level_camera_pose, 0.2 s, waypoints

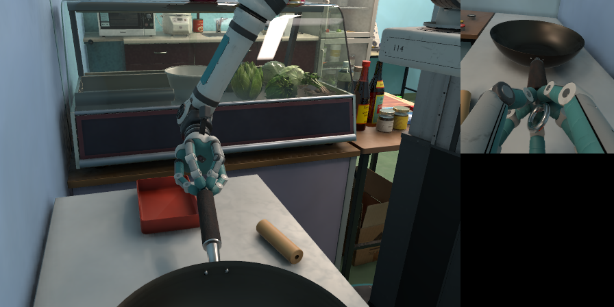R -43 354 681, 15 26 -95, -69 72 9, 14, tips 0 -13 146, 13 -5 146, 10 12 147, -9 13 146, -14 -4 147. Base. Camera 480, 1 38 92, 100 -2 0
R489589420515526405431572509014t500500500i500500500m500500500r500500500l500500500 B500500500

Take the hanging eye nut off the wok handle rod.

R489589421515526405407536495000t500508495i488504493m492489493r510491493l513506492
